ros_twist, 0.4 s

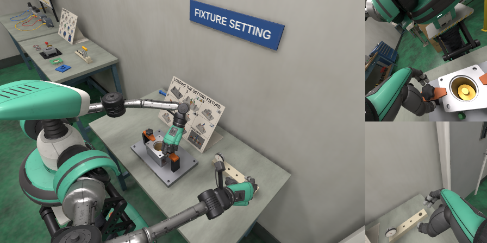R 437 -526 288, 59 49 -64, 64 -77 1, 44, tips 15 17 124, 24 76 125, 7 77 125, -10 40 66, -21 39 59. L 414 -166 157, 0 0 -100, 97 26 0, 50, tips 16 -15 124, 24 -79 126, 6 -80 126, -10 -41 61, -22 -40 56. Base. Camera 8 -691 963, 50 53 -68, 73 -68 0

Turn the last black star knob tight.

right_twist: {linear: {x: 0.000, y: 0.000, z: 0.000}, angular: {x: 0.00, y: 0.00, z: 0.00}}
right_gripper: {position: 0.045}
right_thumb: {thumb_x: 0.000, thumb_y: 0.000, thumb_z: 0.000}
right_index: {index_x: 0.000, index_y: 0.000, index_z: 0.000}
right_middle: {middle_x: 0.000, middle_y: 0.000, middle_z: 0.000}
right_ring: {ring_x: 0.000, ring_y: 0.000, ring_z: 0.000}
right_little: {little_x: 0.000, little_y: 0.000, little_z: 0.000}
left_twist: {linear: {x: -0.002, y: -0.002, z: -0.002}, angular: {x: 0.00, y: -0.01, z: 1.29}}
left_gripper: {position: 0.049}
left_thumb: {thumb_x: 0.000, thumb_y: 0.000, thumb_z: 0.000}
left_index: {index_x: 0.000, index_y: 0.000, index_z: 0.000}
left_middle: {middle_x: 0.000, middle_y: 0.002, middle_z: 0.000}
left_ring: {ring_x: 0.000, ring_y: 0.000, ring_z: 0.006}
left_little: {little_x: 0.000, little_y: 0.000, little_z: 0.003}
cmd_vel: {linear: {x: 0.000, y: 0.000}, angular: {z: 0.000}}
